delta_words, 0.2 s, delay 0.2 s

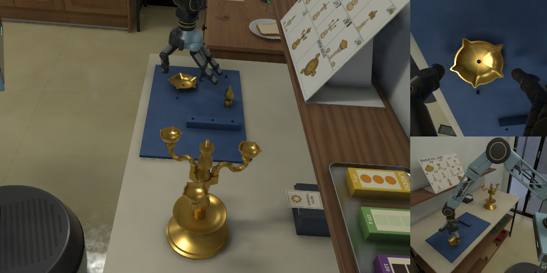R -10 836 1327, -1 100 -1, 97 1 -25, 111, tips 0 -68 176, 30 125 157, 0 66 179, -30 122 160. Camera 906, 5 65 76, 100 -8 0

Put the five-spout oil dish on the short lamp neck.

R down 29 tipaway 0 open 1t500499500i500500500m500500500r500504496
